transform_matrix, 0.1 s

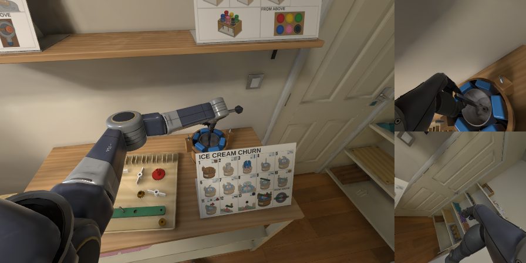R 357 -402 1279, 26 -33 -91, 89 -29 36, 96, tips 15 -12 123, 21 106 124, 4 106 125, -13 107 122, -28 104 102. L 679 119 1063, 1 0 -100, -88 -48 -1, 0, tips 17 -39 124, 16 -57 125, 6 -45 63, -11 -43 55, -22 -42 50. Base. Camera 113 21 1598, 69 20 -69, 28 -96 0
right matrix: 0.385 0.886 0.260 0.357 0.898 -0.294 -0.329 -0.402 -0.215 0.360 -0.908 1.279; gripper: 0.096; thumb: 0.015 -0.012 0.123; index: 0.021 0.106 0.124; middle: 0.004 0.106 0.125; ring: -0.013 0.107 0.122; little: -0.028 0.104 0.102
left matrix: 0.484 -0.875 0.013 0.679 -0.875 -0.484 0.001 0.119 0.005 -0.012 -1.000 1.063; gripper: 0.000; thumb: 0.017 -0.039 0.124; index: 0.016 -0.057 0.125; middle: 0.006 -0.045 0.063; ring: -0.011 -0.043 0.055; little: -0.022 -0.042 0.050
base: 0.000 0.000 0.000

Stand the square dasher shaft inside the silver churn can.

right matrix: 0.385 0.886 0.259 0.357 0.897 -0.293 -0.330 -0.402 -0.216 0.360 -0.908 1.279
left matrix: 0.460 -0.887 0.020 0.676 -0.888 -0.460 0.004 0.118 0.006 -0.020 -1.000 1.055; thumb: 0.020 -0.064 0.113; index: 0.020 -0.033 0.113; ring: -0.011 -0.044 0.055
